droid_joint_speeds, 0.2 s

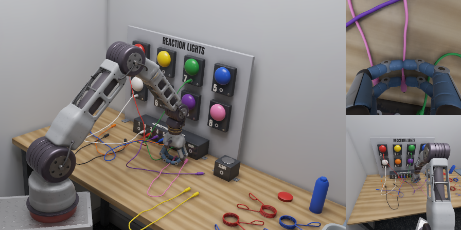R joints 60 39 101 0 40 -113, 599 -497 -4, 0 -1 -100, 60 80 0, 0, tips 18 -6 130, 18 6 130, -18 11 128, -18 -11 129. Torso joints 301. Base. Camera -925 -73 893, 89 -24 -39, -23 -97 8

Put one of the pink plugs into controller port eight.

[0.06, -0.05, -0.06, 0.21, 0.18, -0.08, 1.00, 0.000, 0.007, -0.010, 0.000, -0.013, -0.016, 0.000, -0.014, -0.011, 0.000, 0.017, -0.015, 0.000, 0.000, 0.000, 0.00]
